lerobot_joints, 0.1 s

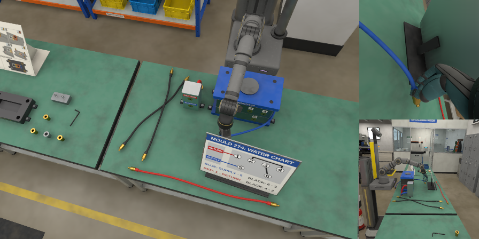R joints 3 48 -2 60 3 51 -38, 631 -39 117, -18 -33 -93, 84 44 -32, 7, tips 13 27 104, 18 48 107, 3 47 105. Torso joints 581. Base. Camera 1066 -46 1268, -38 -16 -91, -25 97 -7
{"j1.pos": 3.0, "j2.pos": 48.2, "j3.pos": -1.5, "j4.pos": 59.9, "j5.pos": 3.3, "j6.pos": 50.7, "j7.pos": -38.4, "grip.pos": 9, "thumb_x.pos": 12.8, "thumb_y.pos": 27.4, "thumb_z.pos": 104.4, "index_x.pos": 17.8, "index_y.pos": 47.8, "index_z.pos": 106.9, "middle_x.pos": 3.2, "middle_y.pos": 46.6, "middle_z.pos": 104.9, "t1.pos": 581.2, "forward.pos": 0.0, "left.pos": 0.0, "turn_left.pos": 0.0}

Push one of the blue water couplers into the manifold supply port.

{"j1.pos": 3.0, "j2.pos": 48.2, "j3.pos": -1.5, "j4.pos": 59.8, "j5.pos": 3.4, "j6.pos": 50.8, "j7.pos": -38.4, "grip.pos": 0, "thumb_x.pos": 15.7, "thumb_y.pos": 51.9, "thumb_z.pos": 94.4, "index_x.pos": 16.2, "index_y.pos": 26.9, "index_z.pos": 97.7, "middle_x.pos": 3.9, "middle_y.pos": 38.9, "middle_z.pos": 100.9, "t1.pos": 581.2, "forward.pos": 0.1, "left.pos": 0.1, "turn_left.pos": 0.0}
